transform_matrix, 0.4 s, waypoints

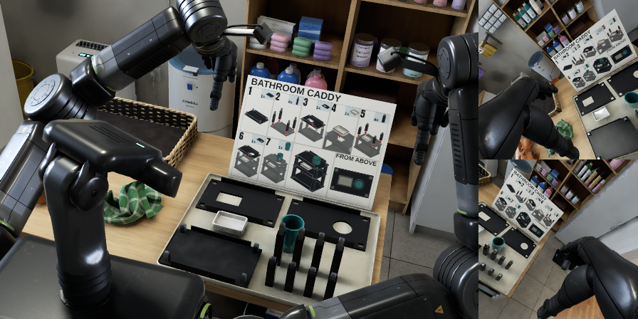R 389 -420 502, 0 0 -100, 100 0 0, 84, tips 15 -12 123, 18 105 124, 4 69 117, -12 80 121, -27 90 108. L 502 -51 463, 0 0 -100, -100 0 0, 96, tips 15 12 123, 21 -106 124, 4 -106 125, -13 -107 122, -28 -104 102. Base. Camera -421 -273 996, 79 15 -59, 23 -97 6
right matrix: 0.000 1.000 -0.002 0.389 1.000 0.000 0.004 -0.420 0.004 -0.002 -1.000 0.502; gripper: 0.084; thumb: 0.015 -0.012 0.123; index: 0.018 0.105 0.124; middle: 0.004 0.069 0.117; ring: -0.012 0.080 0.121; little: -0.027 0.090 0.108
left matrix: 0.001 -1.000 0.002 0.502 -1.000 -0.001 0.000 -0.051 0.000 -0.002 -1.000 0.463; gripper: 0.096; thumb: 0.015 0.012 0.123; index: 0.021 -0.106 0.124; middle: 0.004 -0.106 0.125; ring: -0.013 -0.107 0.122; little: -0.028 -0.104 0.102
base: 0.000 0.000 0.000

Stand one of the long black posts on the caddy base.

right matrix: -0.001 1.000 -0.002 0.389 1.000 0.001 0.004 -0.419 0.004 -0.002 -1.000 0.503; gripper: 0.071; index: 0.016 0.106 0.124; middle: 0.006 0.043 0.078; ring: -0.010 0.039 0.070; little: -0.022 0.039 0.060
left matrix: 0.001 -1.000 0.003 0.502 -1.000 -0.001 0.000 -0.051 0.000 -0.003 -1.000 0.463
